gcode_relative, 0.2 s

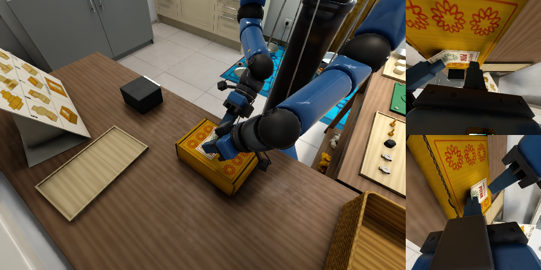R 509 -45 854, 77 -4 -64, 64 -3 77, 0. L 586 -40 867, 7 -65 -76, 99 -5 13, 0. Base. Camera 847 127 1308, -51 -36 -78, -60 80 2

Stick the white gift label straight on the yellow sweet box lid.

T1 G91 G1 X-0.9 Y-0.1 Z1.1 A0.0 B0.0 C0.0 S0.0
T2 G91 G1 X-0.7 Y-7.8 Z-13.0
